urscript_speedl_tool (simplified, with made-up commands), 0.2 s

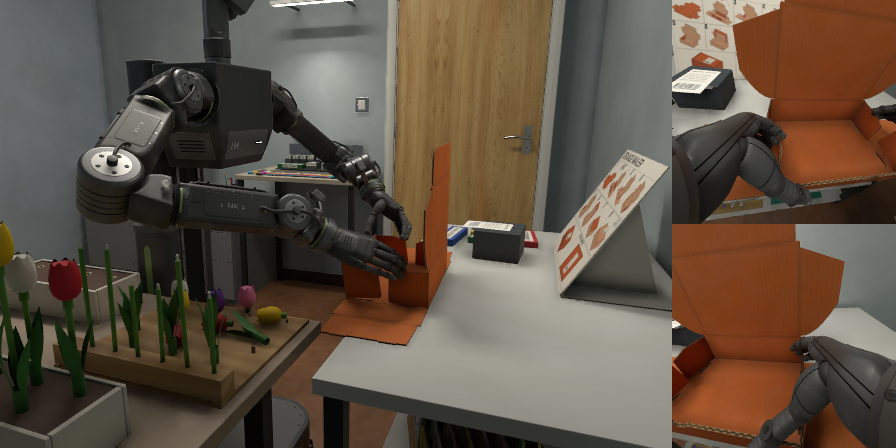R 73 292 913, 39 70 60, 86 -6 -50, 81, tips 15 -26 94, 18 103 96, 4 105 96, -11 104 94, -24 100 76. L 116 282 1110, -23 72 -66, -97 -15 17, 70, tips 13 2 104, 18 -80 105, 3 -81 105, -10 -81 102, -23 -82 89. Base. Camera 413, 0 23 97, 100 0 0

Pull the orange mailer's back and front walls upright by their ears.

right: speedl(in_tool([-0.009, -0.004, 0.005, -0.11, 0.01, -0.12]), a=5)
right: rq_move(0)
right: set_thumb([-0.001, 0.001, 0.000])
right: set_index([0.000, -0.021, 0.008])
right: set_middle([0.011, -0.024, 0.009])
right: set_ring([-0.007, -0.014, 0.010])
right: set_little([0.007, -0.024, 0.022])
left: speedl(in_tool([0.000, 0.002, -0.001, 0.00, 0.00, 0.00]), a=5)
left: rq_move(31)
left: set_thumb([0.000, 0.000, 0.000])
left: set_index([-0.005, -0.005, -0.003])
left: set_middle([0.000, 0.000, 0.000])
left: set_ring([0.000, 0.000, 0.000])
left: set_little([0.000, 0.000, 0.000])
set_base([0.000, 0.000, 0.00])
